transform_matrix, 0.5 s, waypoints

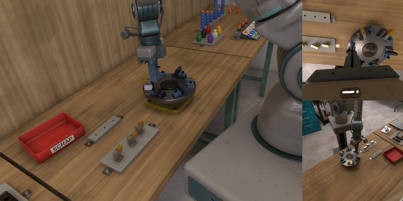R 507 -13 141, -2 -1 -100, 43 -90 0, 4. Base. Camera -51 444 525, 66 -51 -55, -66 -75 -10
matrix: 0.905 0.426 -0.020 0.507 0.426 -0.905 -0.007 -0.013 -0.021 -0.002 -1.000 0.141; gripper: 0.004
base: 0.000 0.000 0.000

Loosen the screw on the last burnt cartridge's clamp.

matrix: 0.889 0.457 -0.017 0.506 0.457 -0.889 -0.007 -0.014 -0.018 -0.002 -1.000 0.134; gripper: 0.000
